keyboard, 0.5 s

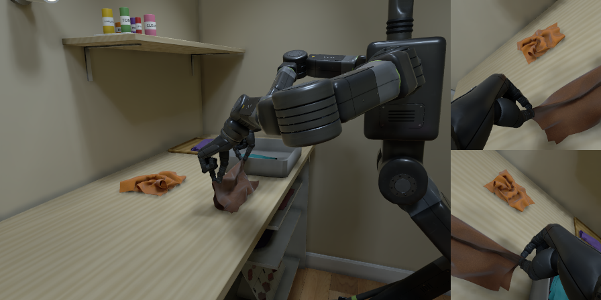R 56 298 1105, -3 100 -4, -93 -1 38, 0, tips 15 41 123, 16 55 124, 7 45 63, -10 43 56, -22 41 51. L -34 297 884, 2 100 6, 93 1 -38, 0, tips 15 -38 125, 17 -52 126, 6 -45 63, -10 -43 56, -22 -42 51. Base. Camera 1191, 0 24 97, 100 2 0

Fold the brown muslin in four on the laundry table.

R> a32 f30 w15 k1 l3 L> a32 f30 w15 k1 l2
